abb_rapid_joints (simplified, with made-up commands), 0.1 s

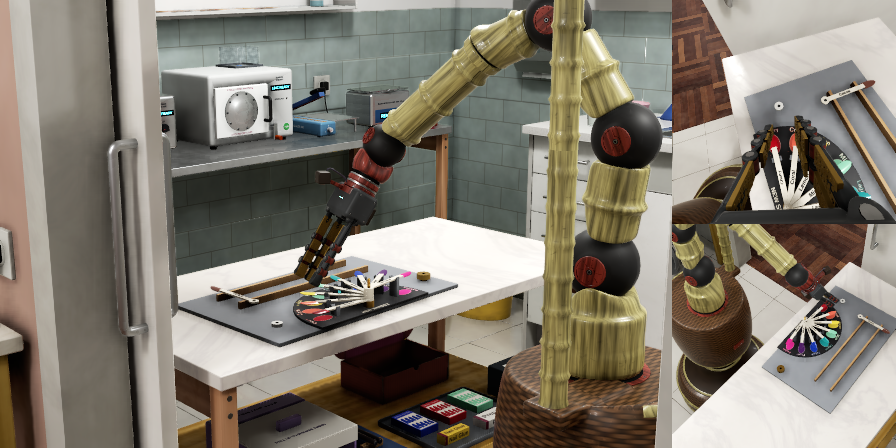R joints -18 -8 31 108 46 39 88, 484 281 100, 14 52 -84, 97 -24 1, 35. Torso joints 32. Camera -992 1401 648, 76 -61 -24, -63 -78 -1
MoveAbsJ [-18.1,-7.9,30.6,108.3,46.3,39.1,87.6], v10, fine, tool0;
g_MoveTo 34.8;
Set_torso [32.4];

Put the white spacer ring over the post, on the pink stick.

MoveAbsJ [-21.0,0.9,26.8,99.4,33.2,50.9,83.6], v400, fine, tool0;
